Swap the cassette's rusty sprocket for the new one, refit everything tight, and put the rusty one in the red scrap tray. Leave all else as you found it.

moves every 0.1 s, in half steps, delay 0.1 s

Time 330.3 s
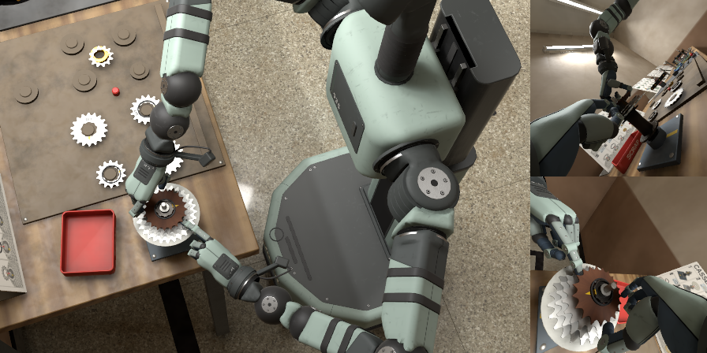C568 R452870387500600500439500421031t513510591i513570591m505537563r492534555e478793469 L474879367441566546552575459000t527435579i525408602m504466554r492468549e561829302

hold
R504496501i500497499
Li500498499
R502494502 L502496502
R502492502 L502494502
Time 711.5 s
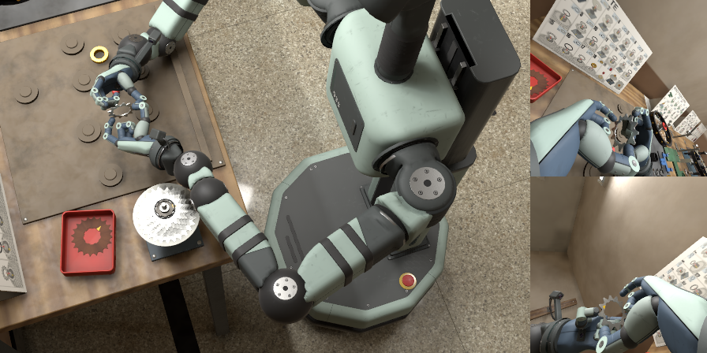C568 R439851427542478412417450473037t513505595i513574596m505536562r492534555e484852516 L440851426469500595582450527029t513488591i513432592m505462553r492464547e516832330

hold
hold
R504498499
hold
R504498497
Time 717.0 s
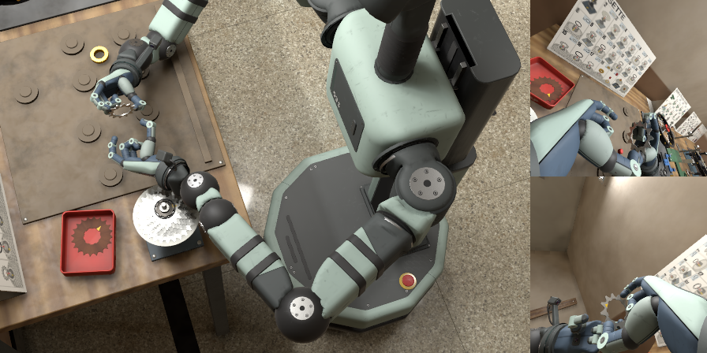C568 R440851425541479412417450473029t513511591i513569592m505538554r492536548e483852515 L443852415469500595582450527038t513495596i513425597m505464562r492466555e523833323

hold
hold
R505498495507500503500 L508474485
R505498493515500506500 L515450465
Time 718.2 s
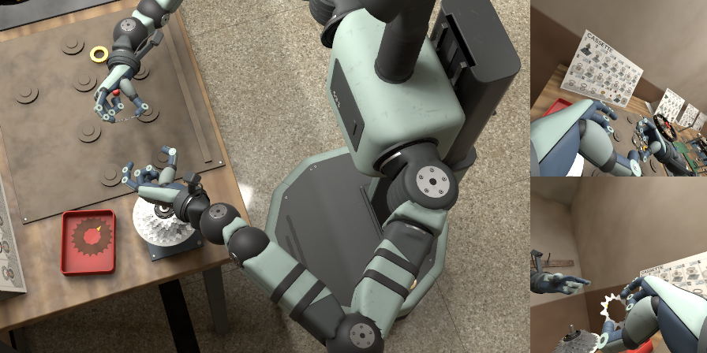C568 R442852420541526413425456451029t513511591i513569592m505538554r492536548e485832523 L457834392478518596592471526038t513495596i513425597m505464562r492466556e545821308

R508498487534500513500 L542496457473512519500
R510498486534500513500 L544498456473514519500
R510498486534500511500 L542498457473514521500
R508496485534500511500 L542498457473514521500
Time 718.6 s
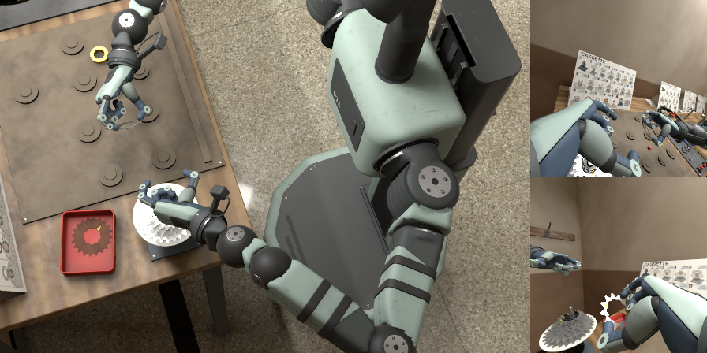C568 R443853417538551423428464441029t513511591i513569592m505538554r492536548e485822523 L466835382483535592597491521038t513495596i513425597m505464562r492466556e557821304

R508496485532500511500 L544498458473512519500
R508498487532500511500 L544498458473512521500
R510498486532498511500 L544498458473514521500
R510496484530500511500 L544496458471514519500
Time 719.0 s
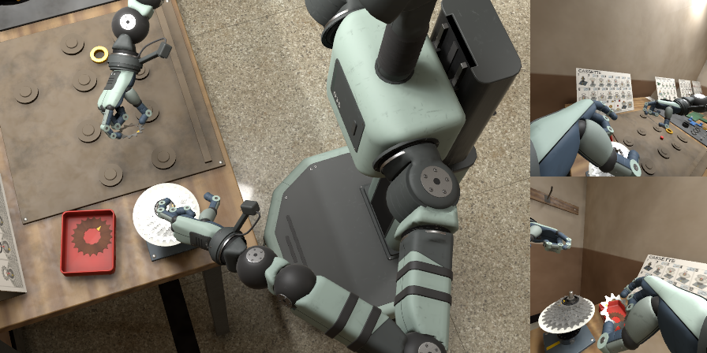C568 R444854415534568436430472434029t513511591i513569592m505538554r492536548e485815520 L474835374485549586599508513038t513495596i513425597m505464562r492466556e567821302

R516500471526500510500e488464463 L542498457471514519500
R523504454524500508500e482466450 L542498459473514521500
R526506445523500506500e480464440 L544498458473514521500
R527502443521500507500 L544498458473512519500
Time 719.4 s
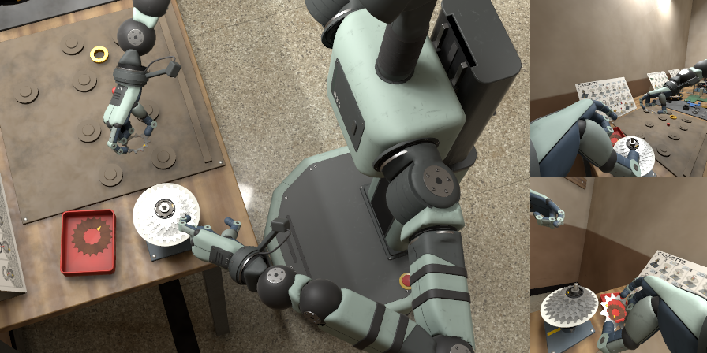C568 R448855407529582451432481429029t513511591i513569592m505538554r492536548e483807512 L483835364484564575597524500038t513495596i513425597m505464562r492466556e578823301

R529502443521500507500 L544498460473512519500
R529502445522500509500 L542500461473514521500
R528502445522500509500 L539504463473514521500
R528502445521500507500 L535510468473512519500
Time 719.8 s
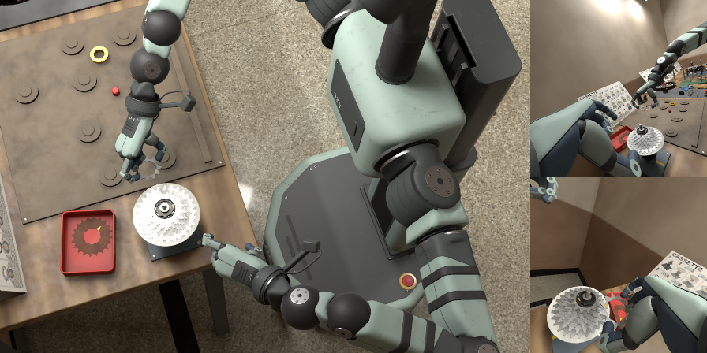C568 R454856393524591467433491426029t513511591i513569592m505538554r492536548e480795492 L493836353479577560591538482038t513495596i513425597m505464562r492466556e591828303

R528504445521500507500 L532516474471512519500
R526504449519500507500 L529524481471514519500
R520508462515500506500 L524534486473514519500
R513514478511500504500 L519540491473514521500
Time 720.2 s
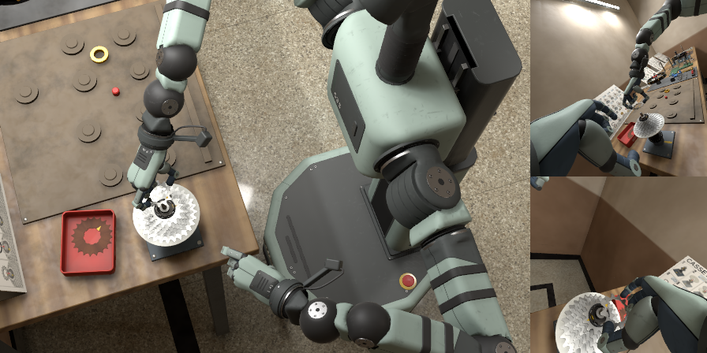C568 R459858382519596481434499425029t513511591i513569592m505538554r492536548e482789475 L499842347472585545582545465038t513495596i513425597m505464562r492466556e598831304

R507520491 L513546496473512521500
R504526499 L510548500475512518500
R502530502 L506542501478510514500
R500528502e487520494 L506530501484506511500
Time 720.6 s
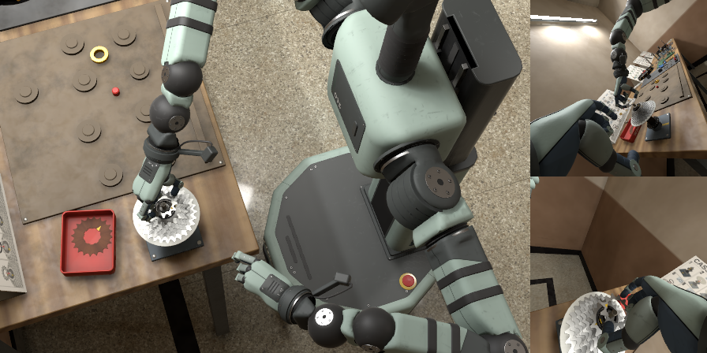C568 R460863381519597483434500425029t513511591i513569592m505538554r492536548e481791472 L501852346464588532571548449038t513495596i513425597m505464562r492466556e602834306

R500516502500500500500e491514495 L504516501
R503504504e495506497
hold
hold
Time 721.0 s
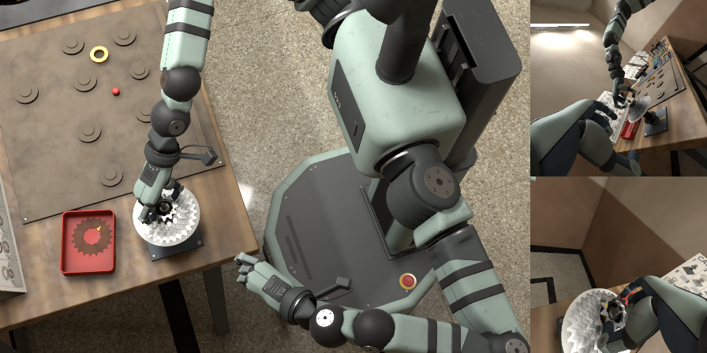C568 R460865381519597483434500425029t513511591i513569592m505538554r492536548e479792471 L501855346462588529570548447038t513495596i513425597m505464562r492466556e603834306

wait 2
R501498504 L501498504
R499498506 L501498506
L501498506
hold
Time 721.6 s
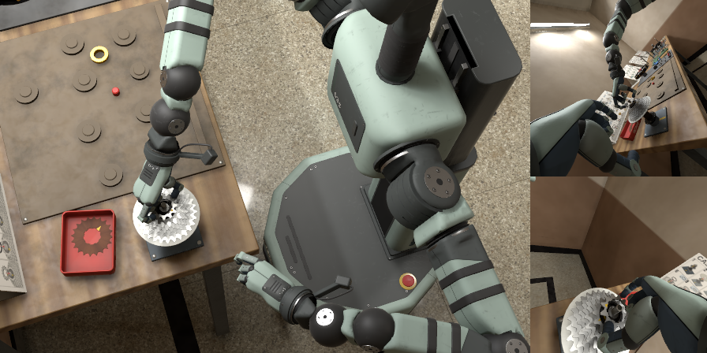C568 R459865381519597483434500425029t513511591i513569592m505538554r492536548e479792472 L501855346462588529570548447038t513495596i513425597m505464562r492466556e603834306

hold
hold
R502498502500492500500
R502500502500482500500
R501500504500472500500
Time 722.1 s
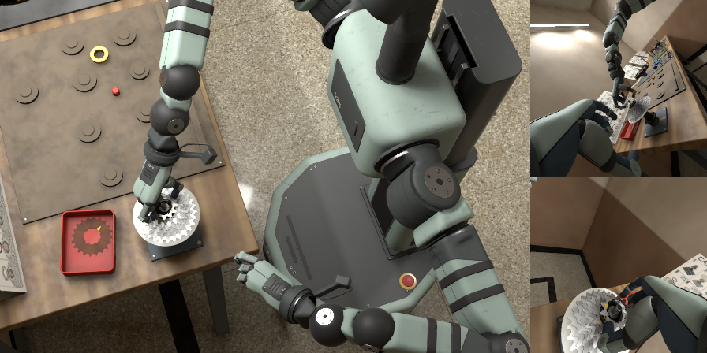C568 R459865381519597484435500424029t513511591i513569592m505538554r492536548e479792472 L501855346462588529570548447038t513495596i513425597m505464562r492466556e603834306

R501500504500466500500
R500500502498464500500
R502500502498464500500
R502500502500464500500
